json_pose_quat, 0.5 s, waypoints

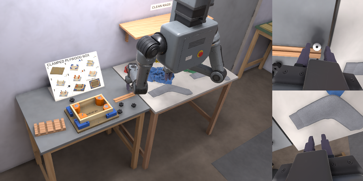R 231 -180 167, 0 0 -100, -23 -97 0, 22. L 402 53 42, 0 0 -100, -16 -99 0, 41. Base. Camera -902 1095 1420, 59 -50 -64, -59 -80 8
{"right": {"position": [0.231, -0.180, 0.167], "rotation": [0.001, -0.993, 0.114, -0.002], "gripper": 0.022}, "left": {"position": [0.402, 0.053, 0.042], "rotation": [0.000, 0.997, -0.078, 0.001], "gripper": 0.041}, "base": [0.000, 0.000, 0.000]}

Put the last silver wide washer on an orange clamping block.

{"left": {"position": [0.395, 0.056, 0.042], "rotation": [-0.004, 0.989, -0.027, -0.142]}}
